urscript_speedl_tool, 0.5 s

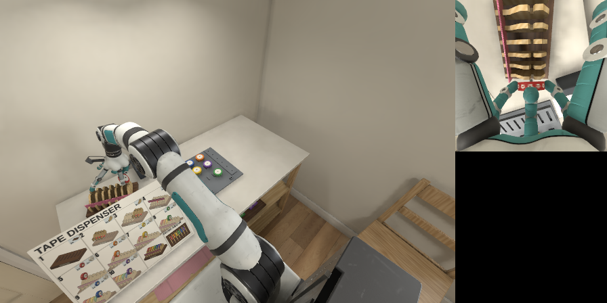R -511 690 560, -17 98 -10, 58 18 79, 99, tips 0 -119 127, 112 -37 129, 19 27 148, 12 -17 93, -32 -8 148. Base. Camera 1599, 0 68 74, 100 0 0

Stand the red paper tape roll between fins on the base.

speedl(in_tool([0.116, -0.161, 0.044, 0.38, 0.15, 0.05]), a=5)
rq_move(120)
set_thumb([0.000, 0.000, 0.000])
set_index([0.000, 0.000, 0.000])
set_middle([0.000, 0.000, 0.000])
set_ring([0.000, 0.000, 0.000])
set_little([0.000, 0.000, 0.000])
set_base([0.000, 0.000, 0.000])
